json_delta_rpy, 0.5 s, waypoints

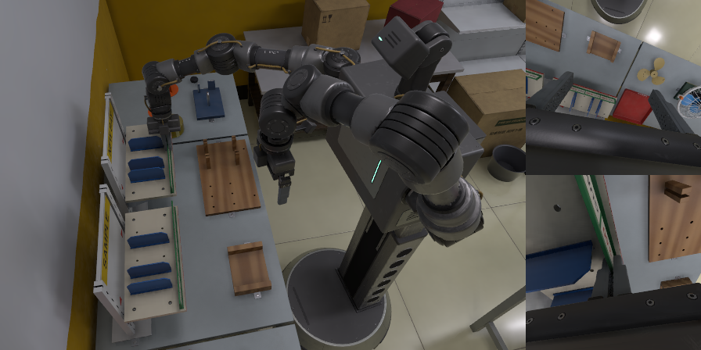R 589 -491 181, 4 26 -97, -99 13 -1, 3. L 385 32 552, 0 0 -100, 0 100 0, 110. Base. Camera 612 548 1287, -22 -57 -79, -94 33 3

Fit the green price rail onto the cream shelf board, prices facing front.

{"right": {"position": {"x": -0.4, "y": -0.2, "z": 3.0}, "rotation": {"roll": 0.0, "pitch": 0.1, "yaw": 0.0}, "grip": 0.18}, "left": {"position": {"x": 0.4, "y": -0.2, "z": -0.1}}}
